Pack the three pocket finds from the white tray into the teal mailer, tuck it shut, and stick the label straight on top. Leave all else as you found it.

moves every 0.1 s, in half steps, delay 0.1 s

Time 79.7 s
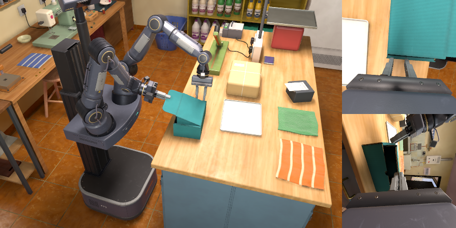C540 R494735556595523479522403495002e424652535 L536750571492594466403500522030e479663629

R521470495491502462500
R529464492492502461500
R538464491491502459500
R542468489490502461500
R546474488491502462500e542542546
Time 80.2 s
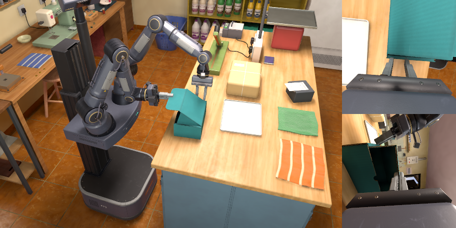C540 R499729554597490479490400502003e436660548 L536750571492594466402500522030e479663629

R546480488493502466500e534542552
R534486493495502476500e521532546
R521492495496502486520e514522532
R508496497498500493500e506512517
R503498497
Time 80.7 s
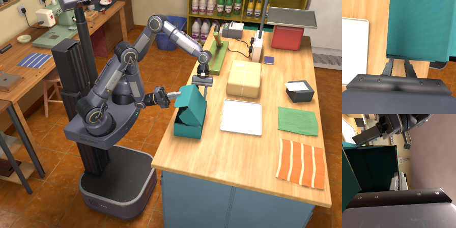C540 R509725552592466480467406508003e443668558 L536750571492594466403500522030e479663629

hold
hold
hold
hold
R499510499
R501520499502502504500e504514520
